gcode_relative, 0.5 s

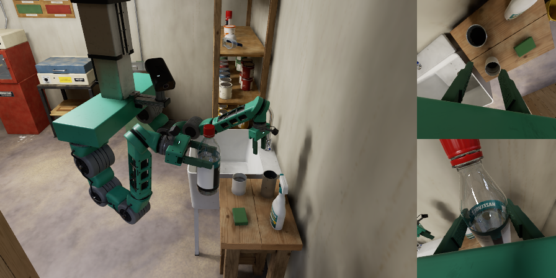R 508 -285 563, 98 11 -18, 11 -99 1, 73. L 626 193 297, 10 0 -99, -51 -86 -5, 53. Base. Camera 682 -942 1059, -23 81 -53, 96 28 1

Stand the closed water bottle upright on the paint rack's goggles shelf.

T1 G91 G1 X0.0 Y0.0 Z0.0 A0.0 B0.0 C0.0 S58.0
M100 (base) -30.2 54.0 17.0
